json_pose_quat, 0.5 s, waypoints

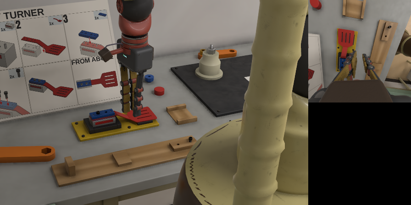R 577 -175 913, 0 0 -100, -99 17 0, 20. Camera -262 595 1594, 61 -61 -51, -70 -72 3
{"arm": {"position": [0.577, -0.175, 0.913], "rotation": [0.002, -0.644, 0.765, 0.000], "gripper": 0.020}}

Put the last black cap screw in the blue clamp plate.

{"arm": {"position": [0.478, -0.226, 0.912], "rotation": [0.001, -0.922, 0.388, 0.002]}}
